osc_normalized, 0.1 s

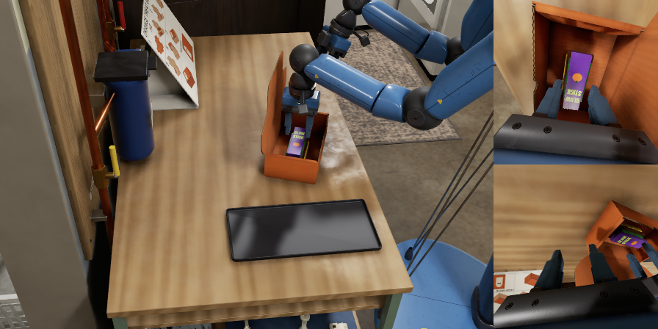R 540 -198 941, 35 25 -90, -56 83 1, 44. L 552 18 876, 0 -2 -100, 100 3 0, 45. Base. Camera 379 1279 1822, 19 -74 -65, -97 -25 1

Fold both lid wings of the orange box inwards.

[0.046, 0.033, 0.052, 0.009, -0.008, 0.185, 0.07, -0.005, 0.124, 0.083, -0.061, -0.001, 0.000, 0.05, 0.000, 0.000, 0.000]
